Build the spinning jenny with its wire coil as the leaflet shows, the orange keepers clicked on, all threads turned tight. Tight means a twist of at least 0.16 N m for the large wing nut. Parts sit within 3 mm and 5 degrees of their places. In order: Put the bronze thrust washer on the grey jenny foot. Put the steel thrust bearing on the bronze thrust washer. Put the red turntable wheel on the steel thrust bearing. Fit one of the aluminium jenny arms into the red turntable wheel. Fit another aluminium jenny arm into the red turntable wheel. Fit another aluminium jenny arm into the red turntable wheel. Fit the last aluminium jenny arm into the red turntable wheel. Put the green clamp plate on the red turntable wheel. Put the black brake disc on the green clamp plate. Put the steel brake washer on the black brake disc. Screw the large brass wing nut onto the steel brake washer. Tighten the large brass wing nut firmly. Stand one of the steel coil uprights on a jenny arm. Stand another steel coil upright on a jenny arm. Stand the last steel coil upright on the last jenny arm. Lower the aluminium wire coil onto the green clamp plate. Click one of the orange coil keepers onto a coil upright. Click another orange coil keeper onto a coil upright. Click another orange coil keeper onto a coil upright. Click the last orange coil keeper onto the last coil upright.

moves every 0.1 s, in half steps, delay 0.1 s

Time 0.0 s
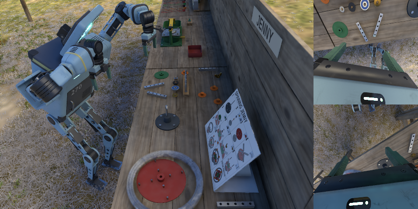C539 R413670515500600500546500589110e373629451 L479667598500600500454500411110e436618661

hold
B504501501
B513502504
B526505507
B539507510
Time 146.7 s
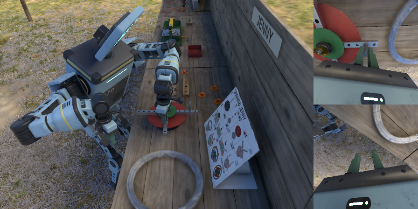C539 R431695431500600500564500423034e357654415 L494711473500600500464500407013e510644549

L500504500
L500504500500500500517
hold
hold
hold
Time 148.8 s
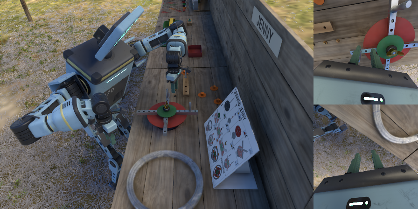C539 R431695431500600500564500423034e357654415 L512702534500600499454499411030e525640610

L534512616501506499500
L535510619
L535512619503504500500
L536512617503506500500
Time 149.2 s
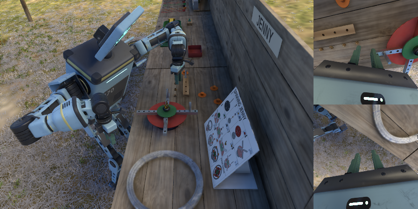C539 R431695431500600500564500423034e357655415 L520705560500600499451499413030e518650638

L536510617501508499500
L536510617501506499500
L536512617500506500500
L537512619501506501500
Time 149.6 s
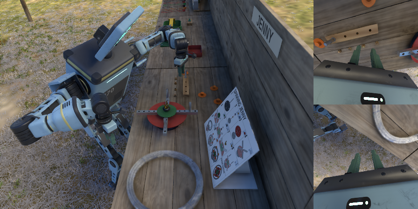C539 R431695431500600500564500423034e357655415 L528707586500600499446500416030e504664659

L537512616503506500500
L536518612
L531526602501504499500
L521534566
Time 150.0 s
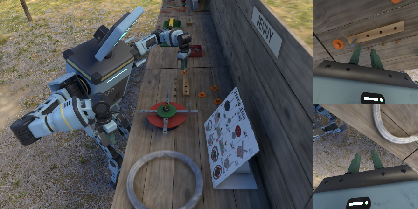C539 R431695431500600500564500423034e357655415 L535710611500600499443499418030e489674670

L511534526
L505522507
hold
hold
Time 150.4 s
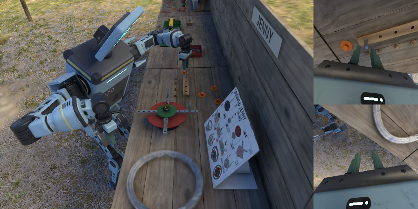C539 R431695431500600500563500423034e357655415 L538717620500600500442500419030e483677673

hold
L500510497
L498522496
L498530496
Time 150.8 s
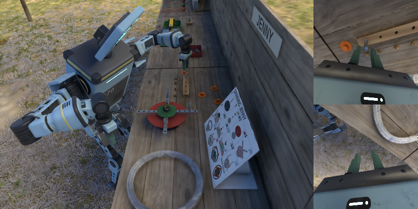C539 R431695431500600500564500423034e357654415 L538718619500600500442500419030e483676673

L500534500
L500532500
L500524500
L500514500
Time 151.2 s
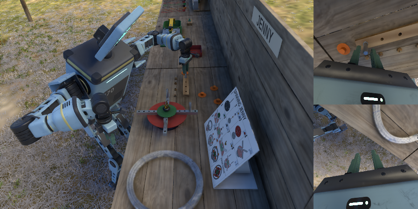C539 R431695431500600500564500423034e357654415 L538725619500600500442500419030e483676673

hold
hold
hold
L500498500500500500470
hold
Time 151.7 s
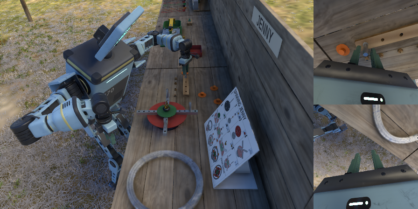C539 R431695431500600500564500423034e357654415 L538726619500600500442500419030e483676674

L500500500
hold
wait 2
L500492500
L500476500
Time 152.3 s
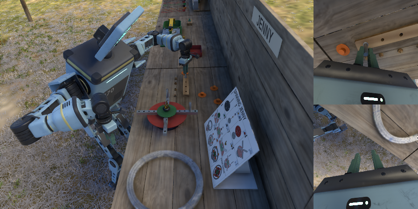C539 R431695431500600500564500423034e357654415 L538726619500600500442500419013e483676674

L498452496
L495426487500502500500
L484428464500508500500
L466454425500514500500
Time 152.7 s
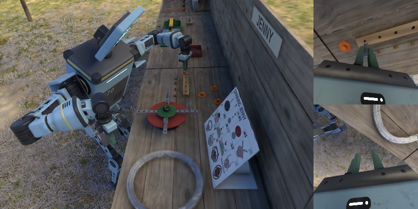C539 R431695431500600500564500423034e357655415 L537716618500600500441500419013e484675673

L454476400501518501500
L448482392500520500500
L445484392499522501500
L442484392499522501500
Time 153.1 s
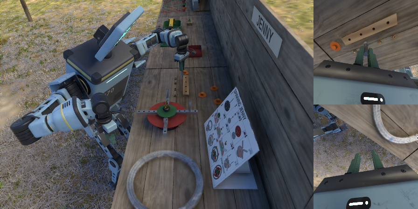C539 R431695431500600500564500423034e357654415 L528709599501600501432501427013e495669667

Re499500501 L441484393499520501500e572454433
L439484395499520501500e568446424
L439484395499520501500e567442410
L435486396500520500500e564444396
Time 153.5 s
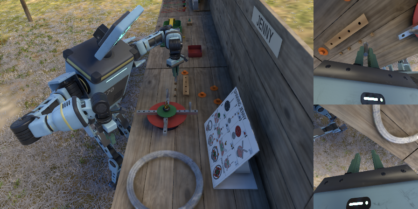C539 R431694431500600500564500423034e357654415 L515705576500600500421500439013e510659652

L434482398500522500500e556446386
Re499494501 L432482399497522500500e543446382
L429484400499520501500e535448377
L428482401499520501500e522452368
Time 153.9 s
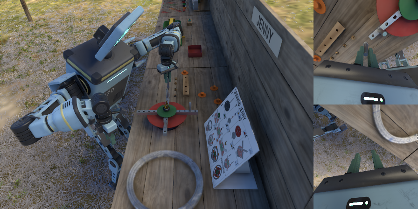C539 R431695431500600500563500423034e357654415 L501702554501600501412501452013e522647628

L425484401499520501500e510458365
L424484403499520501500e497462367
L423482404499522501500e486468368
L421482406497522500500e475472374
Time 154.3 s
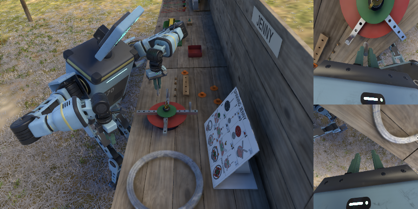C539 R431695431500600500564500423034e357654416 L484698533500600501406501466013e525638598

L424492414497520500500e468480384
L430506422499516501500e466492395
L447520443499512501500
L475534471
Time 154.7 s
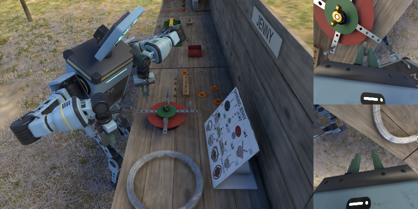C539 R431695431500600500564500423034e357654416 L468697514500600500402500481013e518633572

L494530492
L501514501500502500500
hold
L500500500500500500500
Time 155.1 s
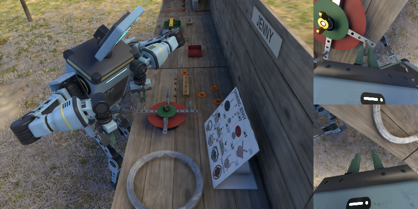C539 R431695431500600500564500423034e357654416 L464702511500600500401500484013e517636566

hold
L499504499
L497510497
L497516497
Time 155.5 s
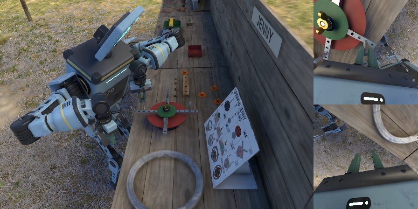C539 R431695431500600500564500423034e357654416 L464703510500600500401500484013e517636566

L499520499
L500522500
L500522500
L500520500
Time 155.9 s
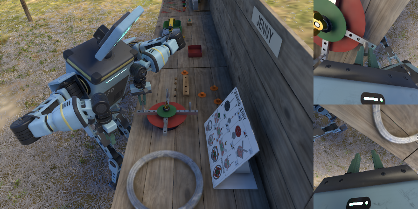C539 R431695431500600500564500423034e357654416 L464707510500600500401500484013e517638565

L500518500
L500512500
hold
hold
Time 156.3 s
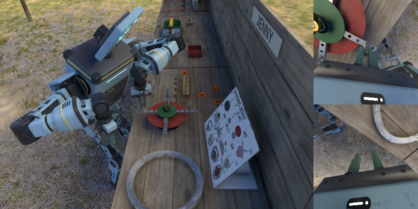C539 R431695431500600500564500423034e357654416 L464710510500600500401500484013e518640564

L500500500
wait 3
L500500500500500500517
hold
hold
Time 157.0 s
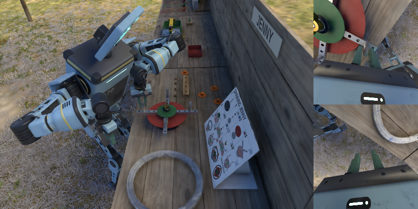C539 R431695431500600500564500423034e357654416 L464710510500600500401500484028e518640564

hold
hold
L500484500
L501464499
L505436494500498500500
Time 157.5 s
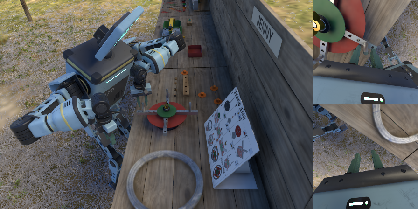C539 R431695431500600500564500423034e357654416 L464708510500600500401500484030e518640564

L514416488500494500500
L541426467500482500500e492468514
L571452443500470500500e494486503
L588488429500464500500e497504489
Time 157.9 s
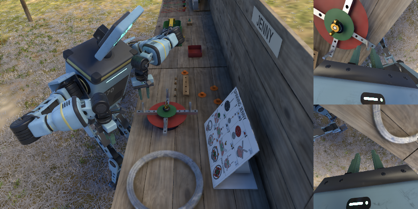C539 R431695431500600500564500423034e357654416 L470692505500600500403500474030e516633567

L593518423500462500500
L594530421500460500500
L594534421500460500500
L594538421501460499500e484530453
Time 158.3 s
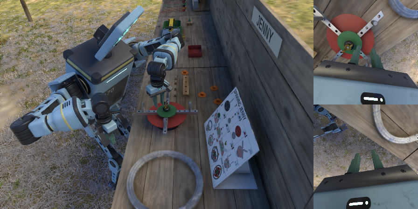C539 R431695431500600500564500423034e357654416 L490695488499600500415499448030e516637562

L593542423500460497500
L585554429499464499500
L577574437499468499500
L558592452499476499500
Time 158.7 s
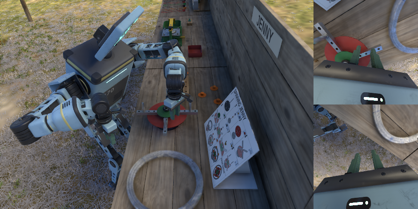C539 R431695431500600500564500423034e357654416 L510705472499600501433500426030e512646551

L538600467500484497500e481562461
L519586482500490497500e486542476
L507560493e495530490
L501534499
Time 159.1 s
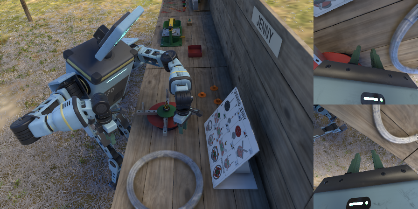C539 R431695431500600500564500423034e357654416 L517724466500600501442501419030e508658542

hold
L499502499
hold
hold
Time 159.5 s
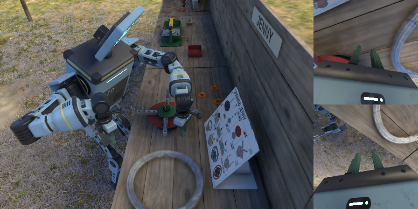C539 R431695431500600500564500423034e357654416 L517727466500600500442500419030e508661542

hold
B501499500
B503494500
B507487500
B511479500
B514473499
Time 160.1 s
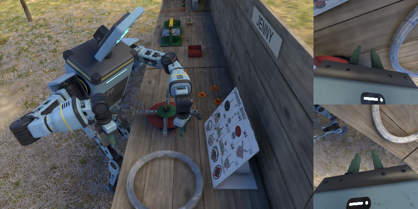C539 R431694429500600499564500423034e356654413 L517727463500600500442500419030e507661539

B516470499
B517469500
B517469500
B516472499
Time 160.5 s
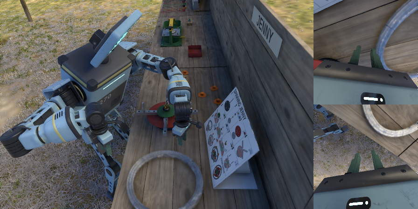C539 R428695414500600500563500423034e354654398 L514727448500600500442500419030e505661524

B513476499
B509482500
B505490500
hold
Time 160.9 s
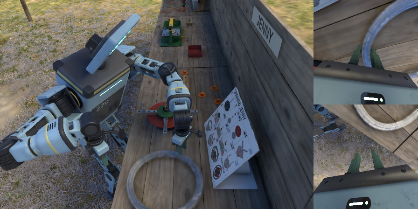C539 R427695401500600500563500423034e352654386 L513727435500600501441501419030e504661512

hold
hold
hold
hold
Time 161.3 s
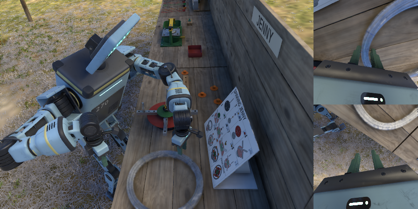C539 R427695401500600500563500423034e352654386 L513727436500600500441500419030e504661511

hold
hold
R512508490500512500512 L501500501500500500516
R530522476500528500500 L503502503
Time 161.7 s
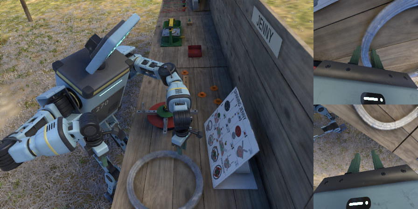C539 R426695401500600500563500423034e352654386 L513727435500600500441500419030e504661511

R552538458500550500500 L504514501
R571550443500568500500 L501526501
R582558434500578500500 L500520500
R586562433499582499500e578504495
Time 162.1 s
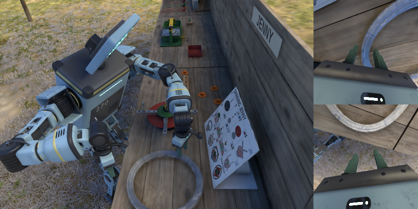C539 R437702393500600500533500405046e361655384 L513730436500600500441500419046e504662511

R586562433499582499500
R585562431499582499500
R580566437499576499500
R569570446499564499500 L500502500499500501500
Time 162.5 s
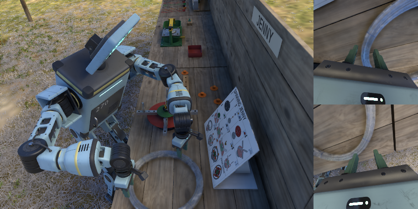C539 R456716378499600501471501404046e379658384 L513730436500600500441501419046e504663511

R542562466499540499500
R518548487499518499500
R504524496
hold
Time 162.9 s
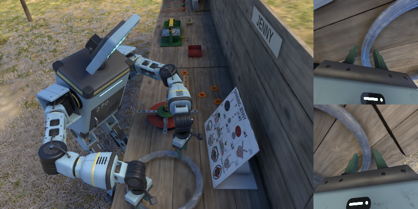C539 R466729370500600501442500419046e391664386 L513731436500600500441500419046e504663512

R500500500
hold
R500502500 L499502499
R500510500 L496512499
R500522500 L494524500
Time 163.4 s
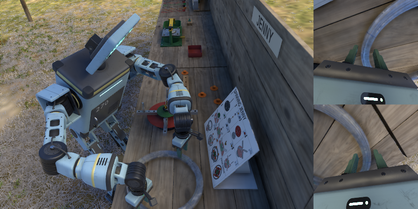C539 R466730370500600500442500419046e391665386 L513731436500600500441500419046e504663512

R500530500 L497534500
R500534500 L500538500
R500534500 L500536500
R500526500 L500528500
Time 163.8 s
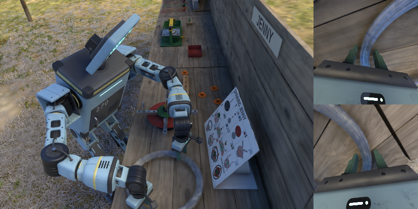C539 R466736370500600500442500419046e391667386 L512737435500600500441500419046e504667511

R500514500 L500516500
hold
hold
hold
R500500500500500500460 L500498500501500499460
